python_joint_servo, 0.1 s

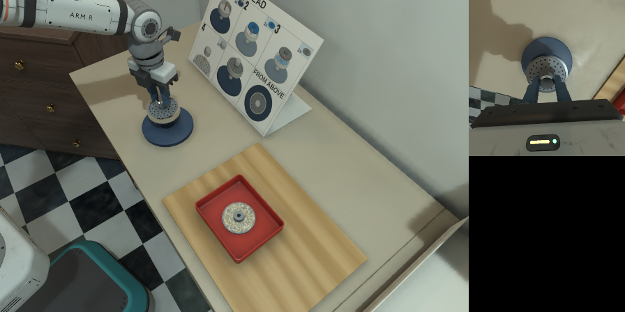R joints 7 29 93 0 58 165, 617 -70 117, 0 0 -100, 13 -99 0, 29. Torso joints 405. Camera 279 -572 709, 44 33 -83, 61 -79 1
arm.servo_j([0.124, 0.509, 1.626, -0.002, 1.006, 2.887])
arm.gripper.move(0.029)
torso.move(0.405)

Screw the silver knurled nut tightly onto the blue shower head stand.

arm.servo_j([0.124, 0.509, 1.626, -0.002, 1.006, 2.883])
arm.gripper.move(0.044)
